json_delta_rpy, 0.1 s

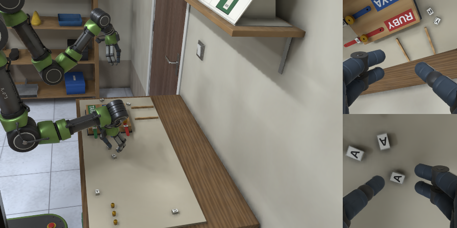R 477 -64 71, 25 12 -96, 75 -65 11, 35, tips 0 -27 146, 12 26 147, -12 25 147. L 533 345 308, 17 -23 -96, 53 84 -11, 35, tips 0 27 145, 12 -25 147, -12 -26 146. Base. Camera 320 -1244 957, 28 82 -51, 96 -27 10

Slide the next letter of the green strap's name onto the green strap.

{"right": {"position": {"x": -0.6, "y": -0.1, "z": 0.4}}}
